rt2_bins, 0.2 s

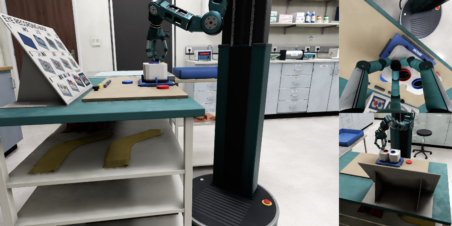R 138 -357 986, 0 1 -100, 64 77 1, 23, tips 0 -20 151, 18 11 151, -16 9 151. Base. Camera 1046 402 1014, -77 -58 -26, -60 80 -1

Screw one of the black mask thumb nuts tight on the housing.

0 128 128 128 128 128 214 218 128 127 129 128 128 128 128 128 128 128 128 128
